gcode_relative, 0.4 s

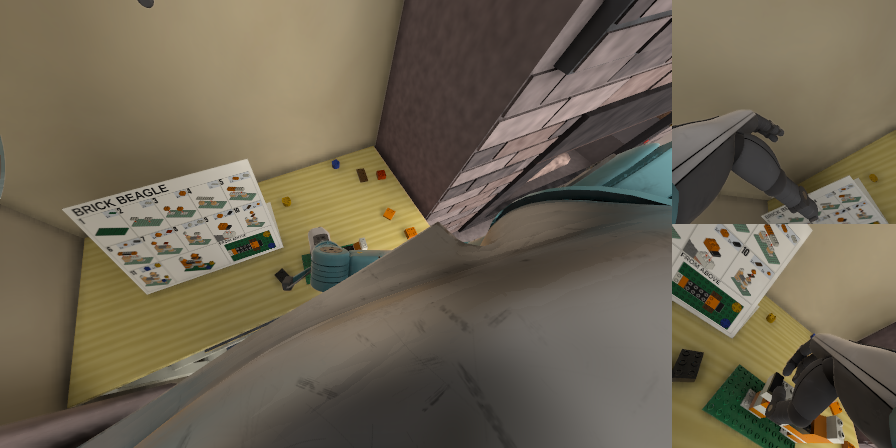R 308 -110 831, 0 0 -100, 93 -36 0, 11, tips 17 28 106, 18 64 108, 6 44 74. L 542 -31 1323, 0 0 -100, -100 0 0, 96, tips 15 12 123, 21 -106 124, 4 -106 125. Base. Camera 99 -34 1417, 40 -25 -88, -53 -85 0

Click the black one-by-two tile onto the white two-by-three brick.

T1 G91 G1 X0.1 Y0.0 Z-2.8 A0.0 B0.0 C0.0 S3.0
T1 M100 (thumb) 0.9 5.4 0.1
T1 M100 (index) 1.4 -5.4 0.2
